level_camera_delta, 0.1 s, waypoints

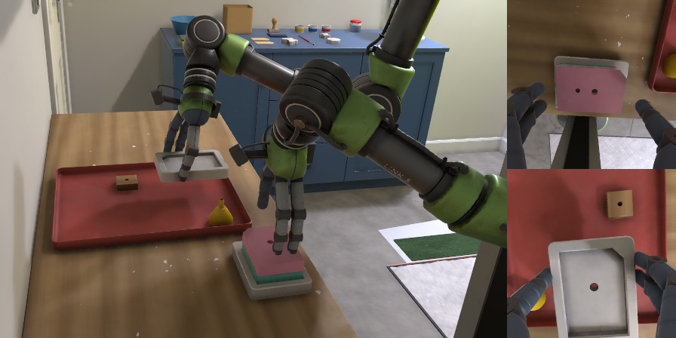R -115 457 966, -25 96 -10, -30 2 95, 92, tips 0 -53 146, 12 56 147, -12 56 147. L 60 438 732, -7 100 -1, -25 -1 97, 108, tips 0 63 146, 12 -63 147, -12 -62 147. Base. Camera 532, 3 43 90, 100 -6 0

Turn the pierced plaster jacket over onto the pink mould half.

R507496482497502489486t500523499i500480500m500482500 L501494499496508515499t500499500i500500500m500501500 B500501500
